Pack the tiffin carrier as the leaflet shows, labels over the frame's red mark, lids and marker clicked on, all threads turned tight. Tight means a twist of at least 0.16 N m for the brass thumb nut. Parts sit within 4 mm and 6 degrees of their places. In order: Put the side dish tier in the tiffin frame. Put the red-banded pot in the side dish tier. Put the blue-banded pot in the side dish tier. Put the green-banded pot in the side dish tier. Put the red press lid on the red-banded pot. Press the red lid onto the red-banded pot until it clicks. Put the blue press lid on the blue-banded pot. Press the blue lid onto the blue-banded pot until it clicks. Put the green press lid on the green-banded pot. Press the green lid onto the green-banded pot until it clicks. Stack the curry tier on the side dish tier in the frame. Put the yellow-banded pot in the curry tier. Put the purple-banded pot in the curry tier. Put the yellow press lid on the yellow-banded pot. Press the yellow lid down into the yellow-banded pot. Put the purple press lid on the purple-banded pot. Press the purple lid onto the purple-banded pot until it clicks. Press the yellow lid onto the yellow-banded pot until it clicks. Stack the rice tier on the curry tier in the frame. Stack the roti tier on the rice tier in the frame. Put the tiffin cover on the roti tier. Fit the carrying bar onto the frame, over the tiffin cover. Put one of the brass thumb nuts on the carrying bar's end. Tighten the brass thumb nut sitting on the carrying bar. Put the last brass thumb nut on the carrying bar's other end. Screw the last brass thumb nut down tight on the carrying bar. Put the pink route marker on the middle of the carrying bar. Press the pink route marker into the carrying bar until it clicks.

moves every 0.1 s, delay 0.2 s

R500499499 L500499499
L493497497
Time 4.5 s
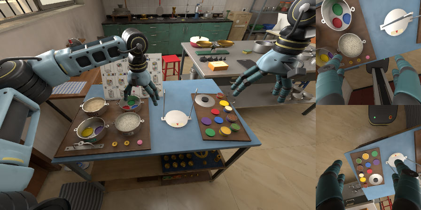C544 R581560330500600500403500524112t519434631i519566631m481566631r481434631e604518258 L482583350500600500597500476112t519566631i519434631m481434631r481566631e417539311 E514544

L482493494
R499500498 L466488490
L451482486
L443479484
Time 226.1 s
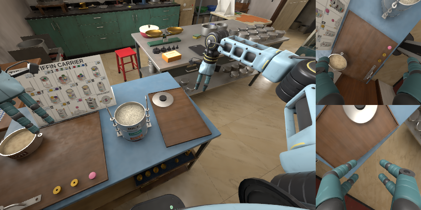C548 R558600377500600500540500591049t519468631i519533631m481532631r481468631e591544308 L405570308500600500581500441112t519586619i519413619m481414619r481587618e377538241 E486548

E598500
E597500
E575500
hold
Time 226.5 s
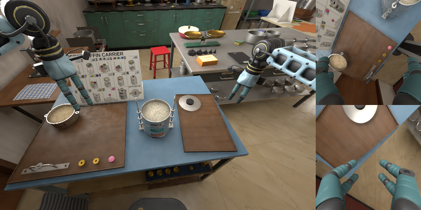C548 R602600351500600500567500574049t519468631i519533631m481532631r481468631e611544275 L435570334500600500558500419112t519586619i519413619m481414619r481587618e386538279 E504548

hold
hold
hold
hold
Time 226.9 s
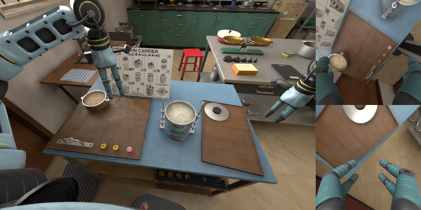C548 R624600328500600500581500559049t519468631i519533631m481532631r481468631e617544251 L457570345500600500541500409112t519586619i519413619m481414619r481587618e398538301 E516548

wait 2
L490506505500498500500t500498501i500502502m500503502r500498502
L480515513500497500500t500495503i500508505m500508505r500492505
L467525523500494500500t500498501i500503502m500504502r500497502
L457532530500493500500t500494503i500509505m500509505r500491505
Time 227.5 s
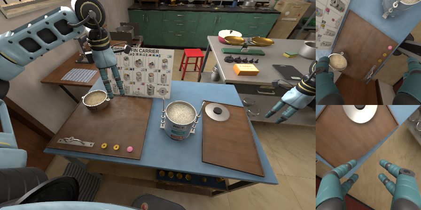C548 R624600328500600500581500559049t519468631i519533631m481532631r481468631e617544251 L455571346500600500541500409112t519585619i519414619m481415620r481586619e398538301 E516548

L450537534501491500500t500501499i500498498m500497498r500502498
L447540535501491500500
L447540536501491500500
L446540537501491500500m500497498
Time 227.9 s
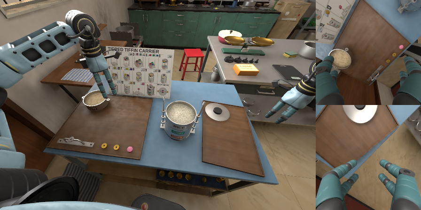C548 R624600328500600500581500559049t519468631i519533631m481532631r481468631e618544251 L441583357500600499549499413112t519582621i519419622m481420622r481581622e394543299 E516548

L446540537501490501500
L447540537502490501500
L449538535502491501500
L453535532502492501500
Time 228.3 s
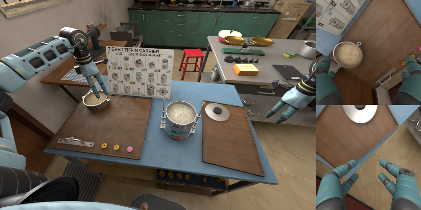C548 R624600328500600500581500559049t519468631i519533631m481532631r481468631e618544251 L422597370501600498559498419112t519583620i519417620m481416620r481584620e394547299 E516548

L462528525502493501500
L473520518502495501500
L485511510
L493504504
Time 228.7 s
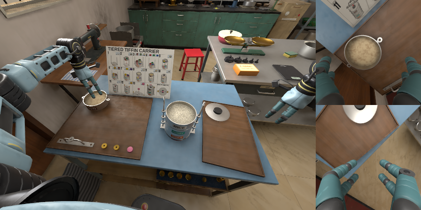C548 R624600328500600500581500559049t519468631i519533631m481532631r481468631e618544251 L407609381501600499566498425112t519583620i519417620m481416620r481584620e400551304 E516548

hold
hold
hold
hold
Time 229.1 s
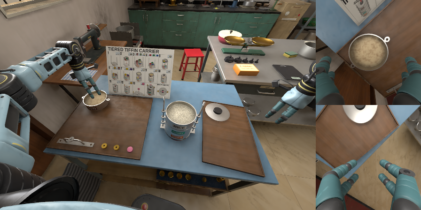C548 R624599328500600500581500559049t519468631i519533631m481532631r481468631e618544251 L404611383500600500567499426112t519583620i519417620m481416620r481584620e403552306 E516548

hold
L501499499
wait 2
L501513499
L502527498e505507505
L502537498
L501537498
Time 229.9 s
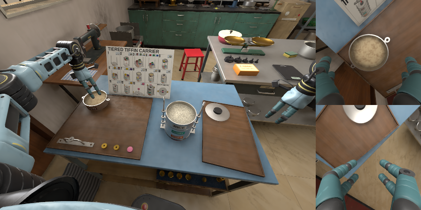C548 R624600328500600500581500559049t519468631i519533631m481532631r481468631e618544251 L404612383500600500567500426112t519583620i519417620m481416620r481584620e403552306 E516548

L500533498
L500527498
L500517499
hold
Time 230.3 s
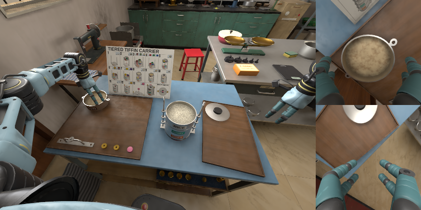C548 R624599328500600500581500559049t519468631i519533631m481532631r481468631e618544251 L405625383500600500567500426112t519583620i519417620m481416620r481584620e405556307 E516548

hold
hold
hold
Lt500494504i500505504m500505504r500495504
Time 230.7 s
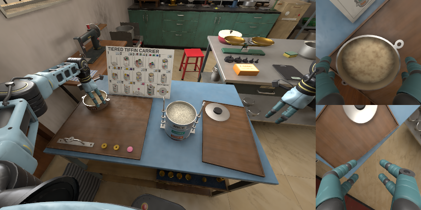C548 R624599328500600500581500559049t519468631i519533631m481532631r481468631e618544251 L405630383500600500567500426112t519583620i519417620m481416620r481584620e406558308 E516548

hold
Li500505503m500505503r500495503
Lt500495503i500506503r500496502
Lt500495503i500507504m500508504r500493504
Lm500506504
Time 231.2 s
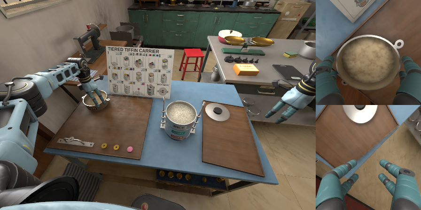C548 R624599328500600500581500559049t519468631i519533631m481532631r481468631e618544251 L405630383500600500567500426112t519578624i519421623m481420623r481579623e406558308 E516548

Lt500496503i500504503r500495503
Lt500497501i500505502m500504502r500494502
Lt500487504i500522507m500520507r500479507
Lt500477507i500538509m500537509r500463509
Lt500473507i500544508m500543508r500457508
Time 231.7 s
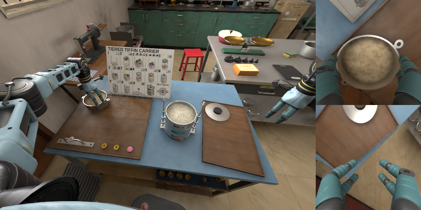C548 R624599328500600500581500559049t519468631i519533631m481532631r481468631e618544251 L405629383500600500567500426112t519573627i519426626m481425626r481574626e405558308 E516548

Lr500457508
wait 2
L500496498
L500490498
L502476498
L506464496
L518458491
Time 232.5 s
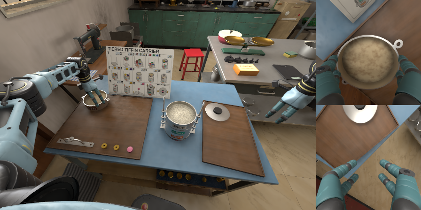C548 R624600328500600500581500559049t519468631i519533631m481532631r481468631e618544251 L405629383500600500567500426112t519570628i519428627m481427627r481572627e405557308 E516548

L532459486
L543462482500501500500
L549464480
L552465479
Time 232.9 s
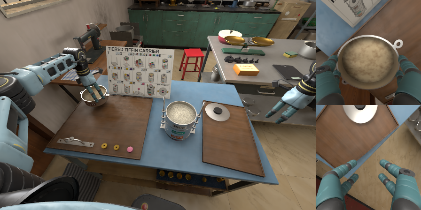C548 R624599328500600500581500559049t519468631i519533631m481532631r481468631e618544251 L410616381500600501567500426112t519570628i519428627m481427627r481572627e401552305 E516548

L553465479499501499500
L553465479
L553465479e509488507
L553466479499501500500e513487510
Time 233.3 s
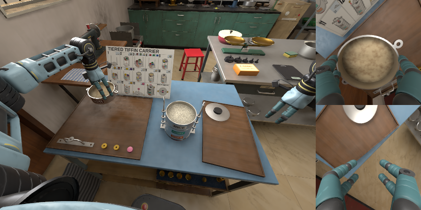C548 R624599328500600500581500559049t519468631i519533631m481532631r481468631e618544251 L427604374500600501567501425112t519570628i519428627m481427627r481572627e398549302 E516548

L553466478e516486512
L553466478
L554465478500501499500
L554465478
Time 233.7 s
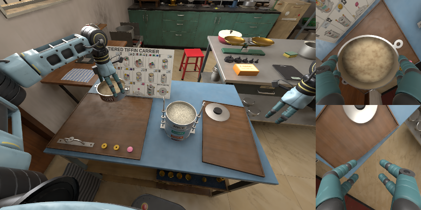C548 R624600328500600500581500559049t519468631i519533631m481532631r481468631e618544251 L443594368500600500566500425112t519570628i519428627m481427627r481572627e401545305 E516548

L553465479
L553466479499501500500
L553466479
L554469478500501500500
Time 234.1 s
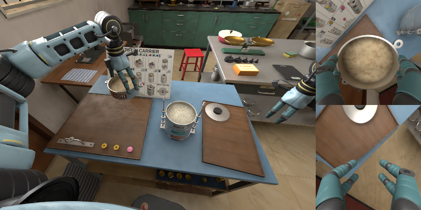C548 R624600328500600500581500559049t519468631i519533631m481532631r481468631e618544251 L464581360500600500566500424112t519570628i519428627m481427627r481572627e408540309 E516548

L554472477e537482511
L556476477500502499500e540483510
L557481476e542485508
L558486476
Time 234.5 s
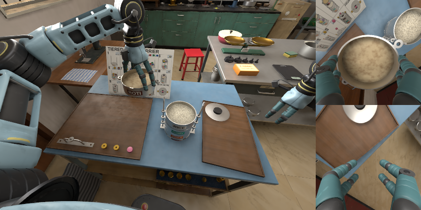C548 R624600328500600500581500559049t519468631i519533631m481532631r481468631e617544251 L483571353500600500565501424112t519570628i519428627m481427627r481572627e420535314 E516548

L558490476
L559493476500501500500
L558496476
L551502478
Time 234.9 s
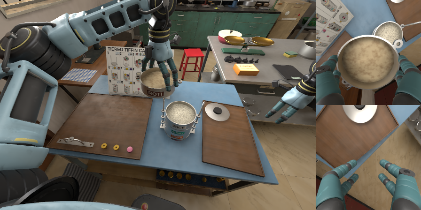C548 R624600328500600500581500559049t519468631i519533631m481532631r481468631e617544251 L503565345500600500564500423112t519570628i519428627m481427627r481572627e435530316 E516548

L542509482
L527517488
L513521494
L503517497500501499500
